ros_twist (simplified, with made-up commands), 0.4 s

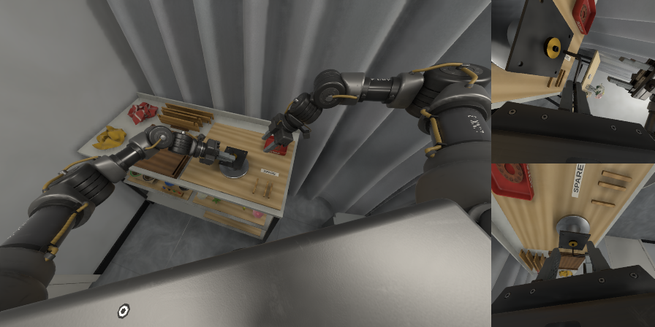R 526 -195 211, 18 46 -87, -98 16 -12, 50. L 525 -49 152, -17 -85 -49, -9 -48 87, 4. Head -13 56. Camera 119 -16 716, 54 -13 -83, -23 -97 0

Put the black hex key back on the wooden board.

right_twist: {linear: {x: 0.000, y: 0.000, z: 0.000}, angular: {x: 0.00, y: 0.00, z: 0.00}}
right_gripper: {position: 0.050}
left_twist: {linear: {x: -0.046, y: -0.041, z: 0.021}, angular: {x: 0.21, y: -0.88, z: -0.29}}
left_gripper: {position: 0.000}
head: {pan: 0.00, tilt: 0.00}
